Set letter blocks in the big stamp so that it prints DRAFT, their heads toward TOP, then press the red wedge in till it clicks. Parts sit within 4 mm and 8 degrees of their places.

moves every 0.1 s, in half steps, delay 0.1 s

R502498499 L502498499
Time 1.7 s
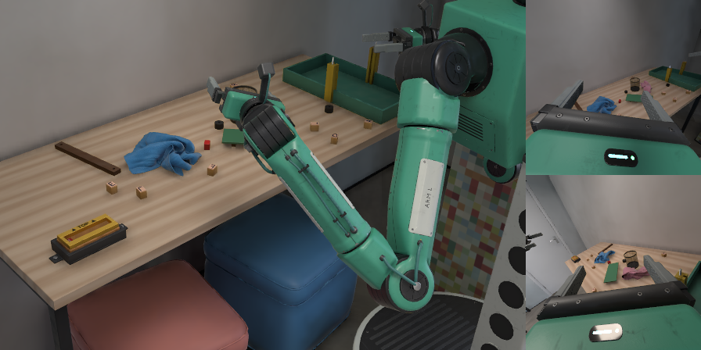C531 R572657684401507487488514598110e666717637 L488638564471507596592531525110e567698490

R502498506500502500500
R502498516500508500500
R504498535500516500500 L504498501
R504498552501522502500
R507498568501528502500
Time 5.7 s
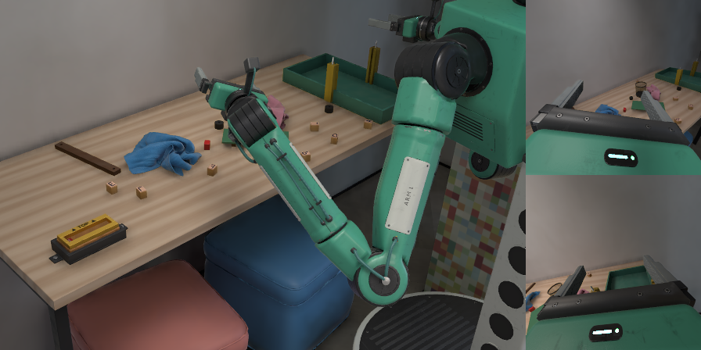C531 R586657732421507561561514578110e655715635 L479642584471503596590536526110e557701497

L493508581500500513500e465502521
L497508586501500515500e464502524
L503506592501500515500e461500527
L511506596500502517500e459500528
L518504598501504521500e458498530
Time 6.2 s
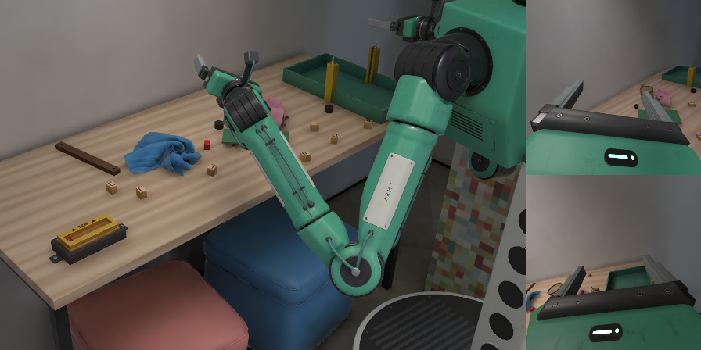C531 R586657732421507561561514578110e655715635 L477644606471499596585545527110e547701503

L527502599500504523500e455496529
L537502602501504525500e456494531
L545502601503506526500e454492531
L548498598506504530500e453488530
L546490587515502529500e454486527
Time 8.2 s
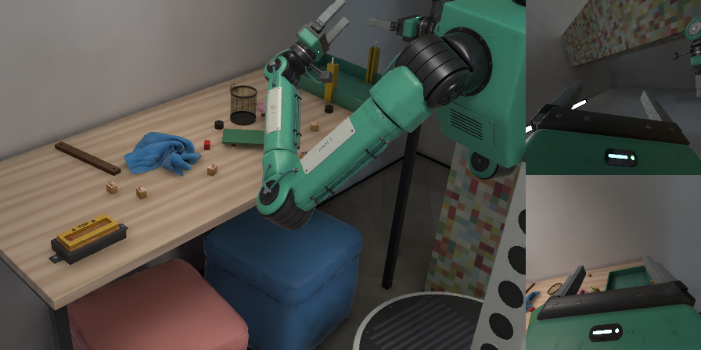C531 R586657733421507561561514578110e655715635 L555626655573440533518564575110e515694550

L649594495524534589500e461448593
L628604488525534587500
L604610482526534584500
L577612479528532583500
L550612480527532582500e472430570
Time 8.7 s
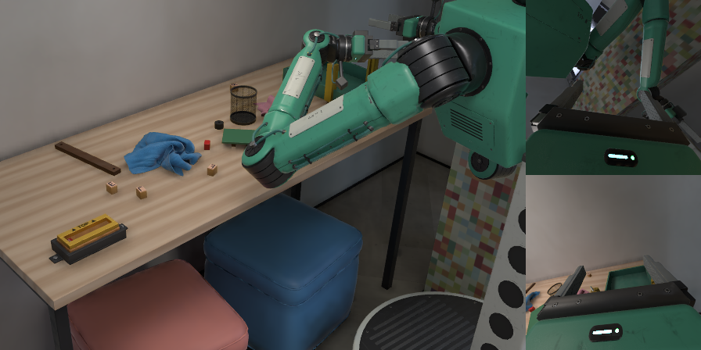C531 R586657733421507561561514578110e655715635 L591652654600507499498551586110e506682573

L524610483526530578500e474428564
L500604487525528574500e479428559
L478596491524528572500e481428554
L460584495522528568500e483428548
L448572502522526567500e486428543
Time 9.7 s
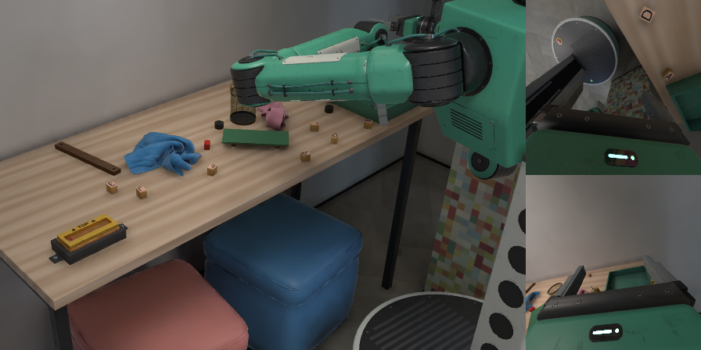C531 R586657733421507561561514578110e655715635 L579695652519598490506509599110e498647598

L433506515514514544500e499448520
L439500513510514541500e500454517
L445496513509512537500e498460513
L451492511509510531500e499466509
L459490510507508525500e501472508
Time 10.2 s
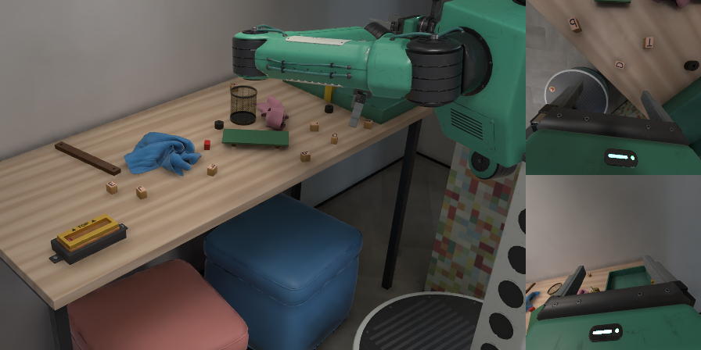C531 R586657733421507561561514578110e655715635 L562697656480598502517502598110e497634603

L465490508506506521500e500474506
L475492507506504517500e503478508
L482492504505504513500e501488504
L490494502e500496500
Le500496500
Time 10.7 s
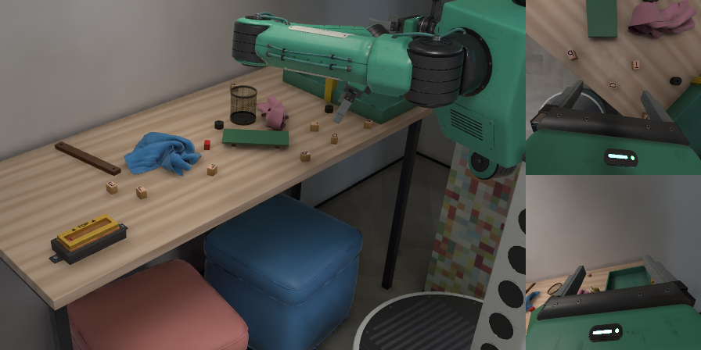C531 R586657733421507561561514578110e655715635 L553695659463593509522500597110e497628604

L500498500501500502500
hold
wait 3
L501498497
hold
L501498497
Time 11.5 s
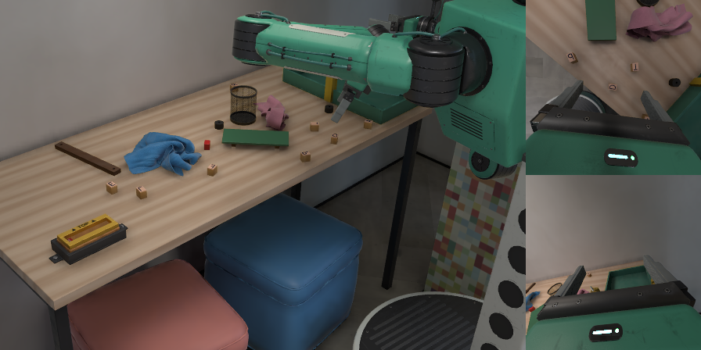C531 R586657733421507561561514578110e655715635 L552695659462592509523500597110e497627604

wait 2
L502504499500500500460
L502514499500500500460
L502538499500500500460
L503560501500500500460
L501572504
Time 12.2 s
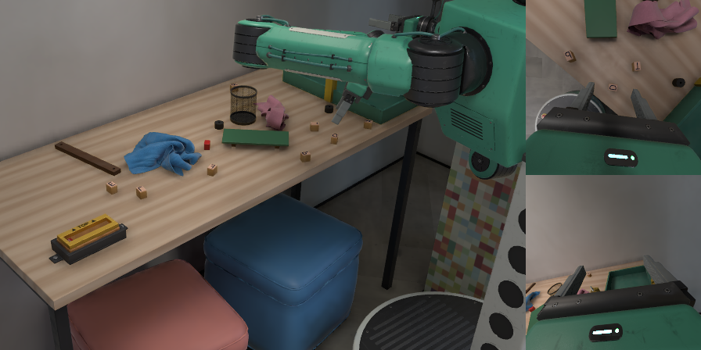C531 R586657733421507561561514578110e655715635 L552701659462592509523500597060e498629605

L501568502
L500552500
L502534499
L502518499
hold
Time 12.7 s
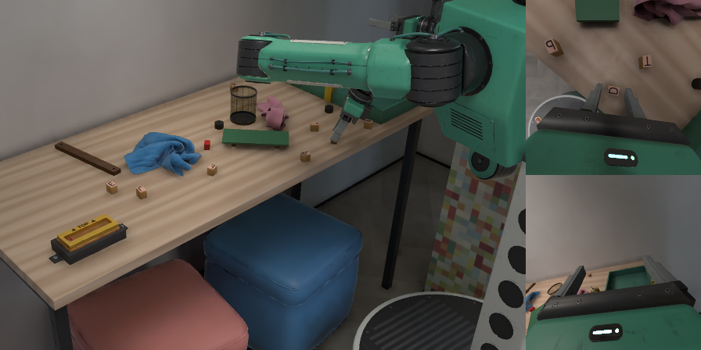C531 R586657733421507561561514578110e655715635 L552715660462592509523500597042e500639605

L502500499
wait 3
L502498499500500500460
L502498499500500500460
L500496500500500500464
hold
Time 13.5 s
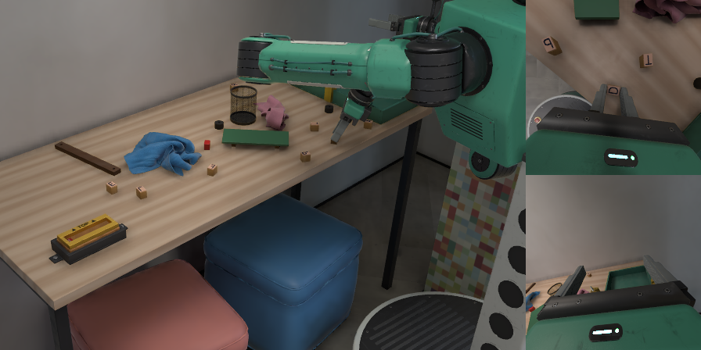C531 R586657733421507561561514578110e655715635 L552715660462592509523500597022e500639605

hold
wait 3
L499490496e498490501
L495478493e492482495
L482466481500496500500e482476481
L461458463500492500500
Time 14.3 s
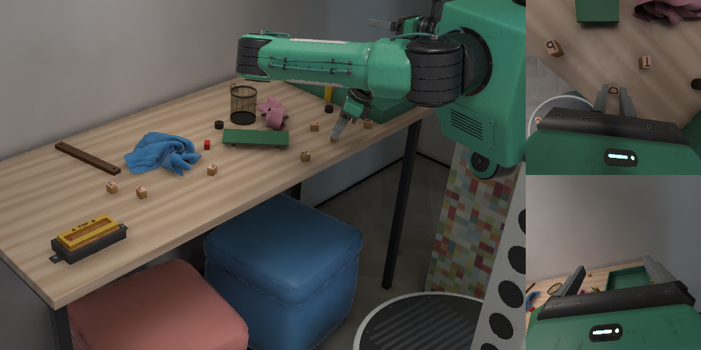C531 R586657733421507561561514578110e655715635 L552713659462592509523500597021e499637605

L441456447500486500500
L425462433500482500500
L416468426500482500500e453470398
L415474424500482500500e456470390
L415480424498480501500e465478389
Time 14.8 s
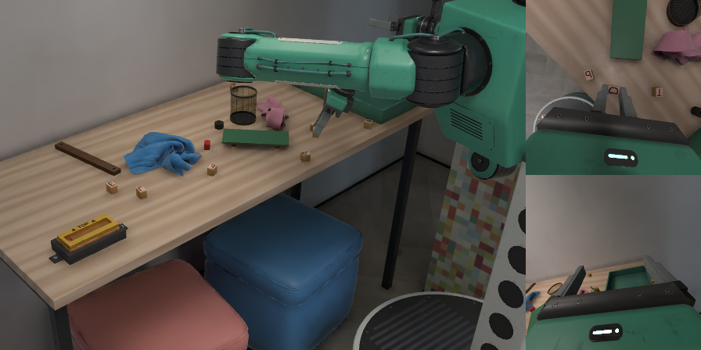C531 R586657733421507560561514578110e655715635 L536704646461592505511499599021e488630586

L415484424498480501500e472480387
L415484422498480501500e479480382
L415486422501480502500e488480385
L415488424501480502500
L415490424500482500500
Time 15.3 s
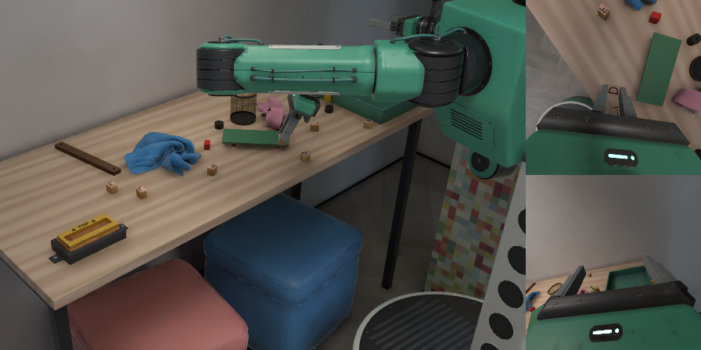C531 R586657732421507560561514578110e655715635 L513700626461592498493500600021e481624555

L415490424500482500500
L415490424498480501500
L416492426499480503500
L416494426501480502500e523490411
L415494424500482500500e527492416
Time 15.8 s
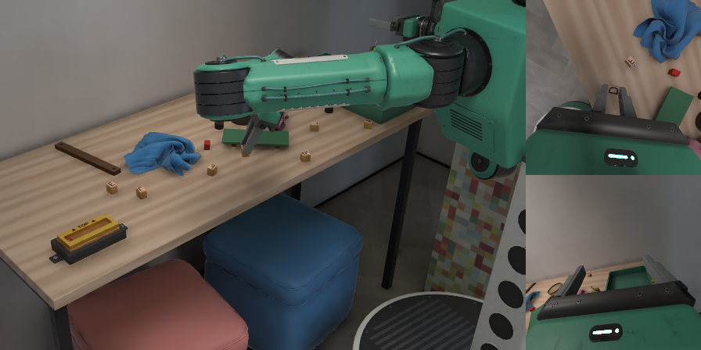C531 R586657732421507561561514578110e655715635 L489698606462592491476500597021e484622526

L415494422500482500500e528494424
L415496424501480502500e529496432
L415496424499480503500
L417498424498482501500
L417500424500482500500
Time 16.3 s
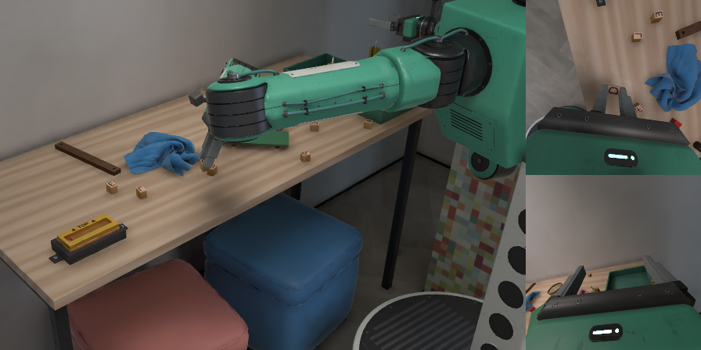C531 R586657732421507561561514578110e655715635 L466697586464592484460500591021e491621506

L415498424501480502500
L415500424501480502500
L415502424499482503500
L415502424499482503500
L416504426500480500500
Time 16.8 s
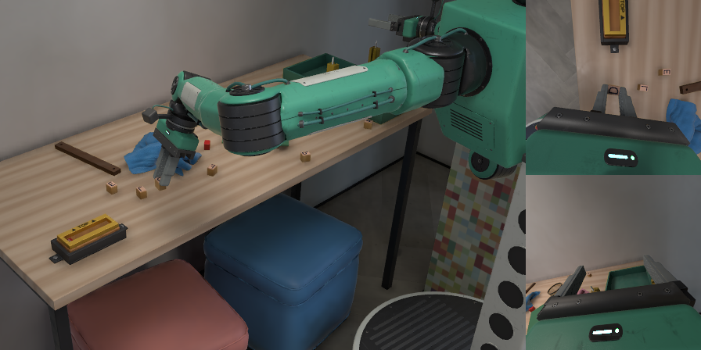C531 R586657732421507561561514578110e655715635 L443698566468592478445500583021e497621496

L416506426500480500500
L424506432501482502500
L439508443499486503500
L457508458499490503500
L474508475
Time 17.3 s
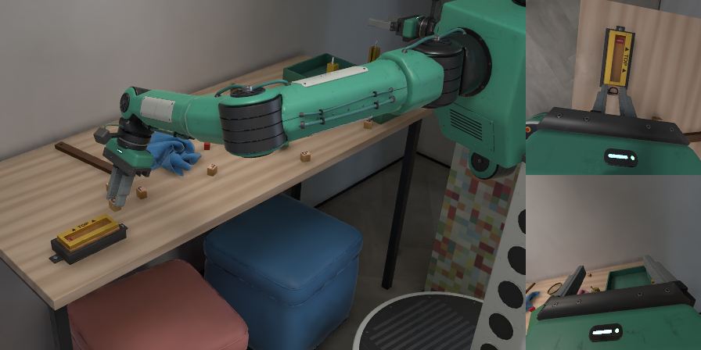C531 R586657732421507561561514578110e655715635 L423700548472592474432500573021e497621496

L487504488500498500500
L496502495
L499500498
hold
hold
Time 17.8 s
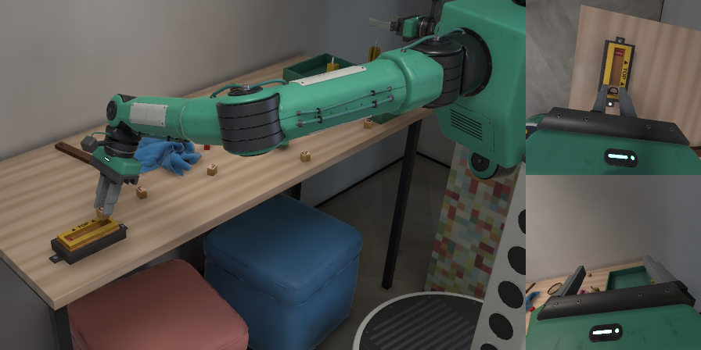C531 R586657732421507561561514578110e655715635 L418702545472592473430500571021e496621497

hold
hold
hold
L504496501
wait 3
L506504504505498507500
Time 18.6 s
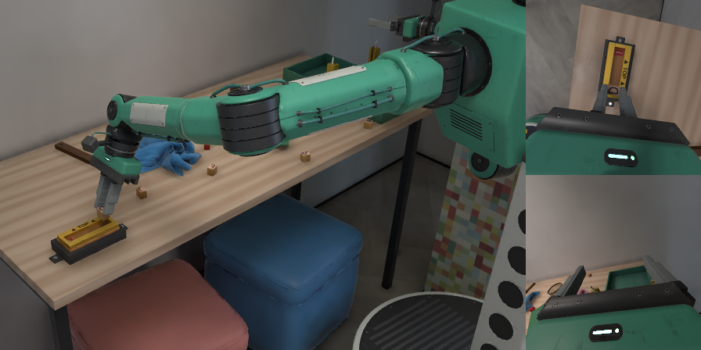C531 R586657732421507561561514578110e655715635 L418702545472592473430500571021e496621497

L506510506508498510500
L506512504
L503512503
L501512502501500502500
L503510501
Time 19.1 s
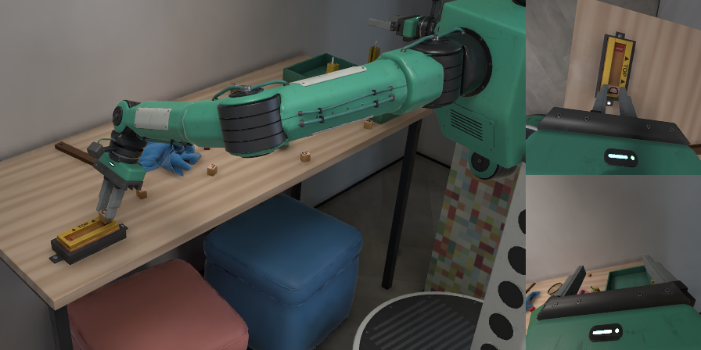C531 R586657732421507561561514578110e655715635 L419706546469592475429495571021e496621496

L504508501
L505506502
L503506503
L503504501
hold
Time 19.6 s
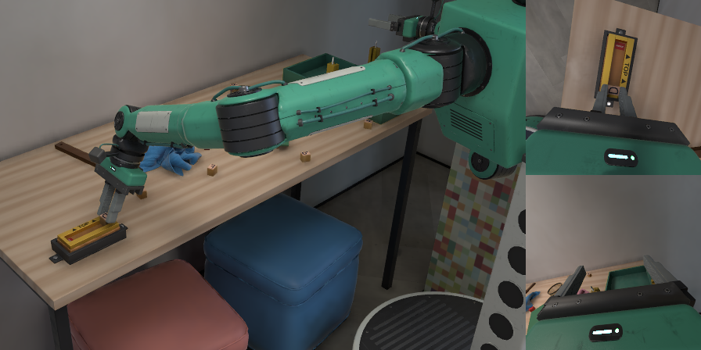C531 R586657732421507561561514578110e655715635 L419708546468592476429494571021e496622497

hold
L502502499500500500521
hold
hold
hold
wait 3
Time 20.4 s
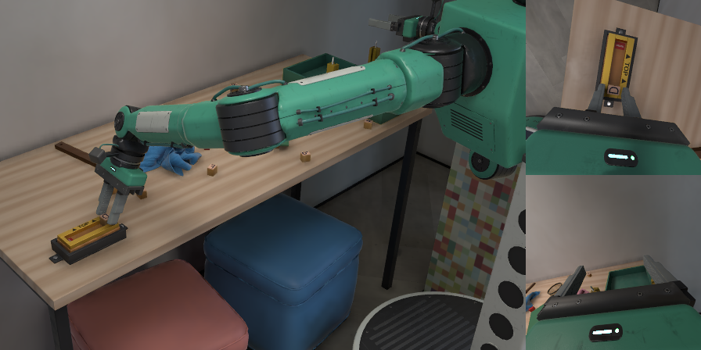C531 R586657732421507561561514578110e655715635 L419708547468591475430494571041e496622497

L504498499
hold
L504496499
L504490499
L502480499
L502460499
L502440499
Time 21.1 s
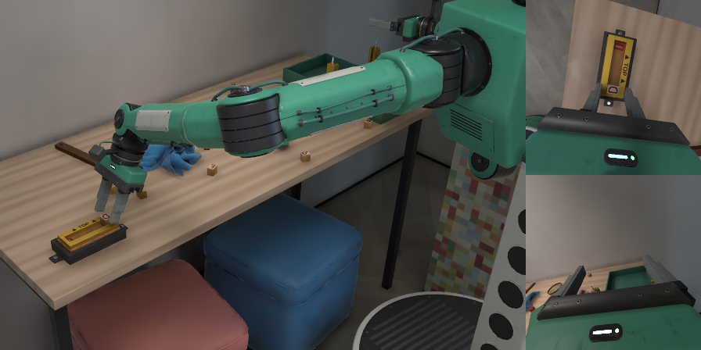C531 R586657732421507561561514578110e655715635 L419706546468592475429494571042e496622497

L502430499
L502430499
L503442501
L502456499
L502472499
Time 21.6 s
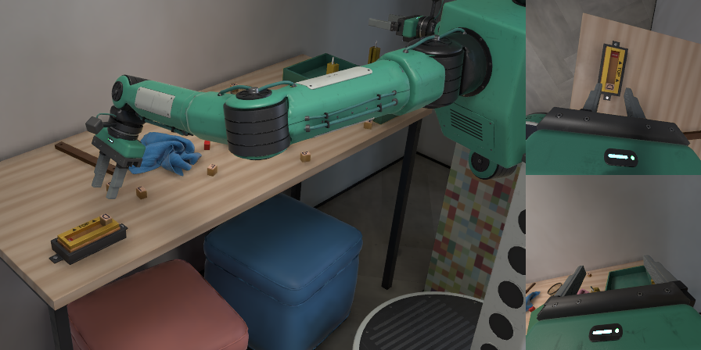C531 R586657732421507561561514578110e655715635 L419690547468592476429494571042e499620493

hold
hold
hold
B502503495
B509512480
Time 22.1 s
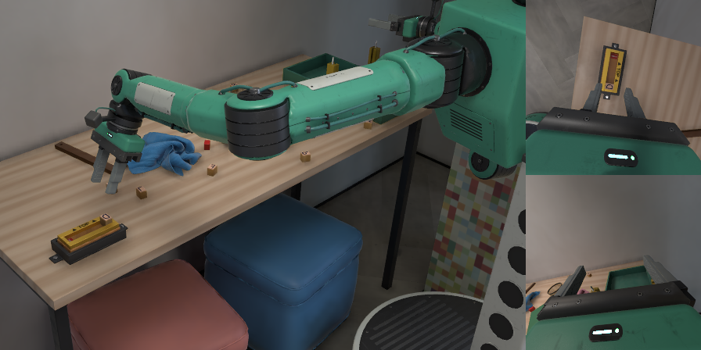C531 R586657732421507561561514578110e655715635 L419688546468592476429494571042e499620492

B517523463
B522530452
L496504501 B521529454
B515521467
hold
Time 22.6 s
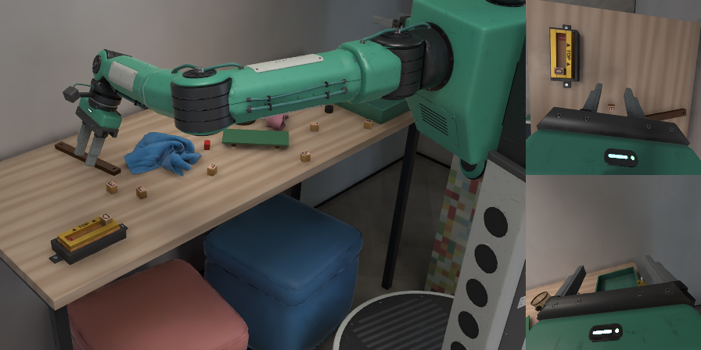C531 R592657739430507571571513569110e649715634 L401690578466592480440495580042e476620512

hold
hold
hold
hold
hold
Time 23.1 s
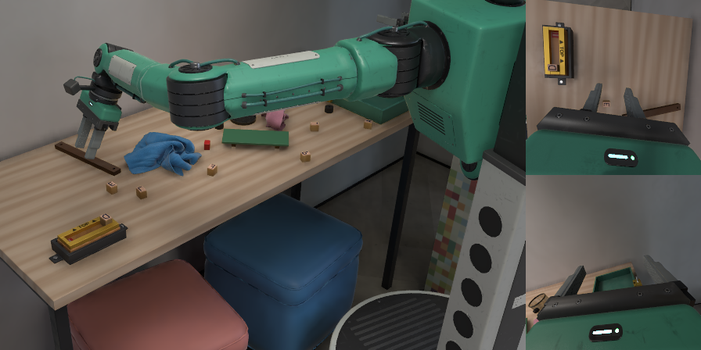C531 R594657739431507572572514568110e649715633 L402688580465592481441494580042e473620515

hold
hold
hold
hold
L509498512500504500500
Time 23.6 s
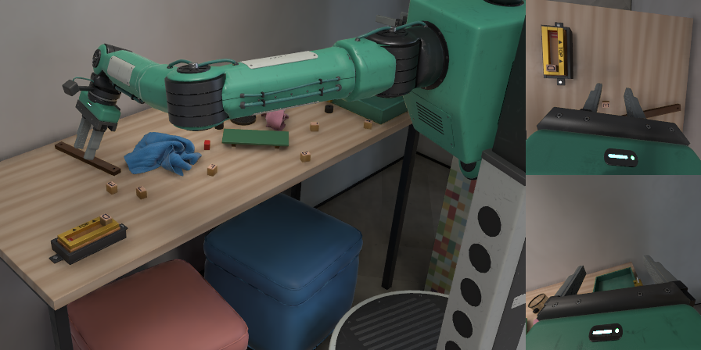C531 R594657740431507572572514568110e648715633 L402688580465592481441494580042e472620515

L516498526500510500500
L527498552500516500500
L536500572500522500500
L545500590500528500500
L550502597499532498500
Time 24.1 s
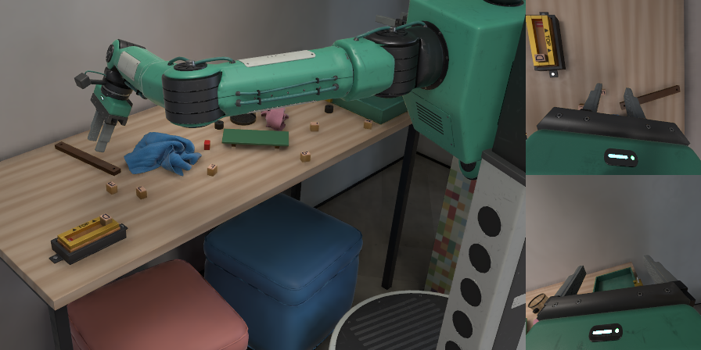C531 R594657740431507572572514568110e648715633 L407689592463592485452494588042e471620518

L551502601499534498500
L551502601500534500500
L551500601500534500500
L553502600499532498500
L553502600499532498500e481502566
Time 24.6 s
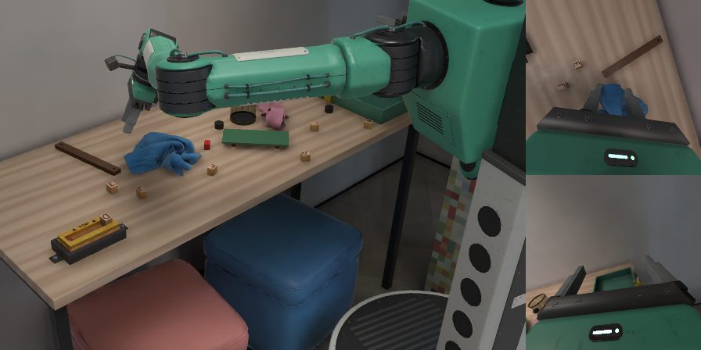C531 R594657740431507572572514568110e648715633 L420690619461592496480496598042e466622531

L554502602500534500500e485502569
L552502603500534500500e486502573
L553504600500532500500
L551504601500532500500
L553504600500534500500
